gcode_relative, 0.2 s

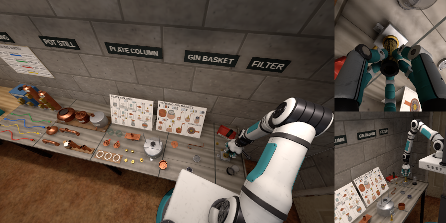R 518 -82 887, 0 0 -100, 0 100 0, 25, tips 0 -20 146, 18 -6 146, 12 16 146, -13 17 146, -20 -7 147. Base. Camera 12 217 1812, 56 25 -79, 41 -91 0

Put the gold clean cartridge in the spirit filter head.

G91 G1 X-0.1 Y-0.2 Z-4.5 A0.0 B0.0 C0.0 S10.1
